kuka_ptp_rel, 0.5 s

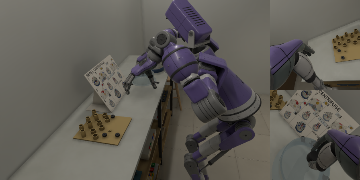R joints -18 112 48 123 78 -48 39, 497 -227 166, 1 0 -100, 94 35 1, 26, tips 14 25 124, 23 67 125, 6 66 125, -10 43 56. L joints 138 97 -56 129 90 -109 49, 330 400 340, 0 0 -100, -92 -39 0, 96, tips 15 12 123, 21 -106 124, 4 -106 125, -13 -107 122. Torso joints 368. Base. Camera 105 1153 731, 29 -85 -45, -96 -28 -7

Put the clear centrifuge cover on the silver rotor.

R: PTP_REL {A1 10.59, A2 -11.81, A3 -0.73, A4 -7.90, A5 6.38, A6 -12.14, A7 -11.04}
R: GRIP(11.3)
